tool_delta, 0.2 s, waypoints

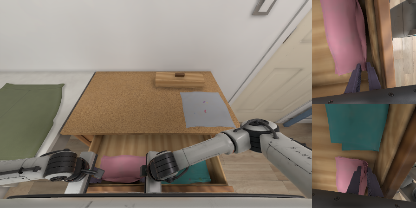R -59 600 68, -34 94 0, 0 0 -100, 18. L -262 604 67, 0 100 0, 0 0 -100, 18. Base. Head 0 50. Camera 1299, 0 77 64, 100 0 0

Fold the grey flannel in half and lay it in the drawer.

R499500498 L500500498500500500500 E501500
